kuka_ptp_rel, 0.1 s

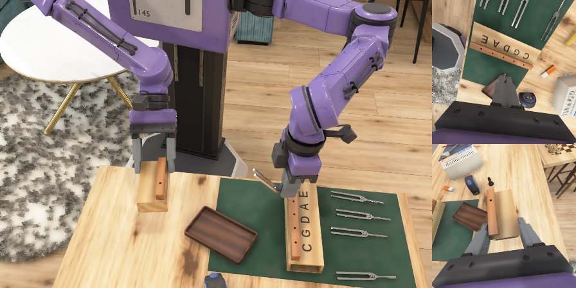R joints 114 1 62 98 42 63 82, 537 153 120, 68 21 -71, 30 -96 0, 59. L joints 107 66 79 87 61 111 96, 545 436 153, 5 -7 -100, 93 37 2, 3. Torso joints 652. Camera 1083 438 830, -66 -18 -73, -27 96 0

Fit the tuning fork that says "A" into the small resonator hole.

R: PTP_REL {A1 -0.12, A2 0.41, A3 0.45, A4 0.31, A5 0.13, A6 -0.98, A7 -0.64}
R: GRIP(49.2)
L: PTP_REL {A1 -1.82, A2 0.86, A3 2.91, A4 1.74, A5 3.27, A6 -2.54, A7 2.54}
L: GRIP(0.1)
